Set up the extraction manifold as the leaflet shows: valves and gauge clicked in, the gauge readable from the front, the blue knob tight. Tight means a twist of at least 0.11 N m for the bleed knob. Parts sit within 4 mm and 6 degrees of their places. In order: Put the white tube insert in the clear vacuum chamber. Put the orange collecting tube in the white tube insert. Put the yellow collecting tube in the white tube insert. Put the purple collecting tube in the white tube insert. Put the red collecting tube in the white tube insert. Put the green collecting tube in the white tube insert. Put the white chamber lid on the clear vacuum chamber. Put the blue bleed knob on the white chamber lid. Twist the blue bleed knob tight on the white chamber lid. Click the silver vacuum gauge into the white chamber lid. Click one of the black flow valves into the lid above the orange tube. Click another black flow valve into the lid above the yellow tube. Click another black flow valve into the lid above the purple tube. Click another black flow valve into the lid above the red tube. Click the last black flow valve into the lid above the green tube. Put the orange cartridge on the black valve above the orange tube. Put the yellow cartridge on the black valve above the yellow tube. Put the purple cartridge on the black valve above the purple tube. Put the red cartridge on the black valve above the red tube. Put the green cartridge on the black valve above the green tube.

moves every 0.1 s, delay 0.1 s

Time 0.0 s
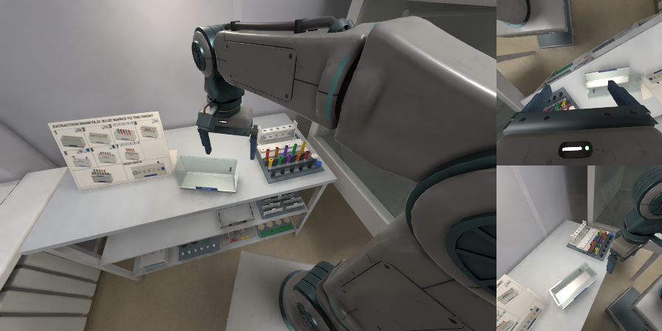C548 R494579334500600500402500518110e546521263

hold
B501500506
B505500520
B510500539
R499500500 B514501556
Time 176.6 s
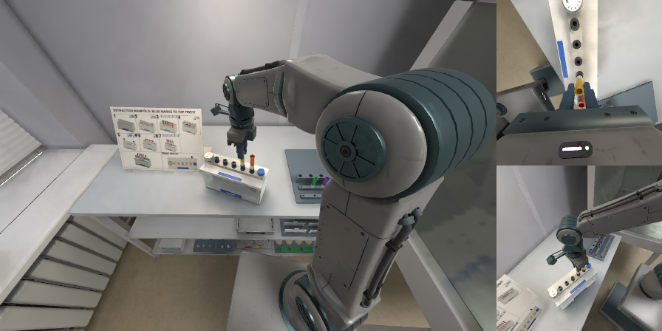C548 R501605360500600500537500593018e537525283

R500505500
R500504500
hold
hold
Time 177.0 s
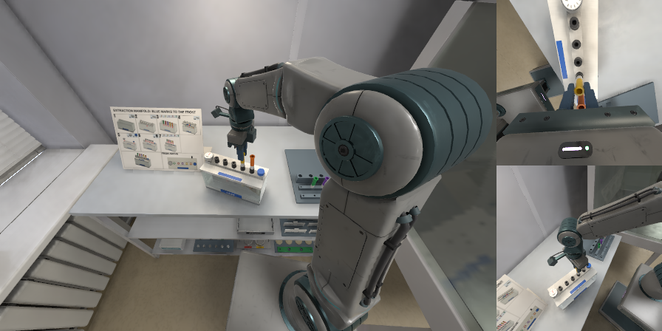C548 R501607360500600500537500593018e537525284

R500501500500500500514
R500501500500500500513
hold
hold
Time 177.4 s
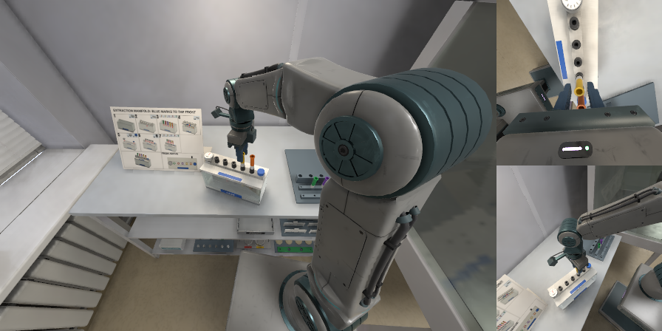C548 R501607360500600500537500593031e537525284

R501492500
R501478500
R509471500500499500500
R522474500
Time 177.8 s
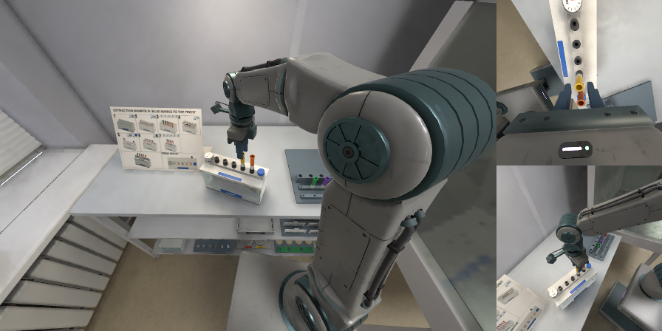C548 R501601360500600500537500593031e537525283

R540488501500496500500
R555505501500493500500
R564519500500491500500
R565526500500491499500
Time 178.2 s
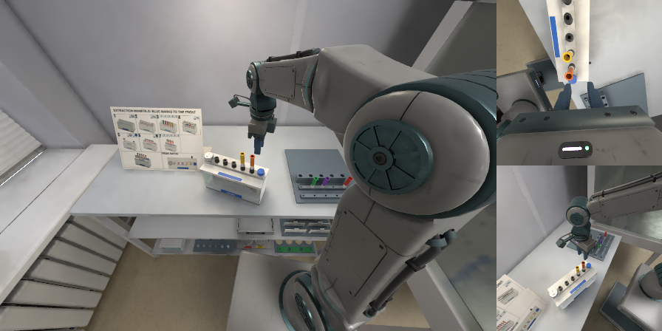C548 R519599360500600500530500595031e542523278

R564528500500492499500
R564528500500492499500
R564529500500493500505
R564529500500493500500
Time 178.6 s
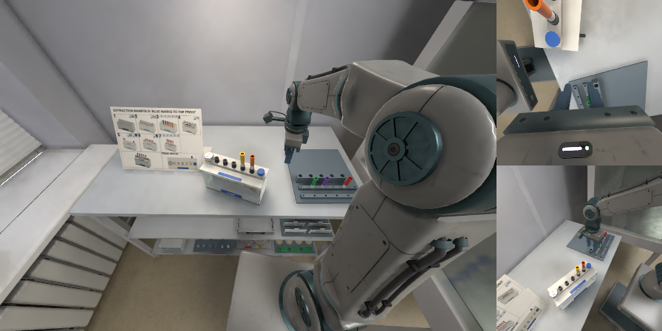C548 R546611360500600500518500598034e546523277

R564529500500492500500
R564529500500492499500
R561529500500492499500
R557529500500492499500
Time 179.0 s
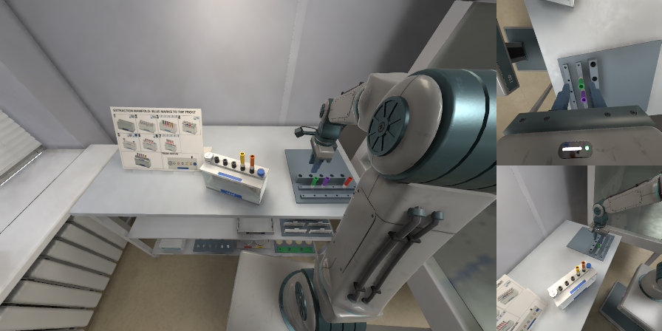C548 R572623360500600500507500600036e550524284

R546526500501494500500
R531521500501497500500
R517514499
hold
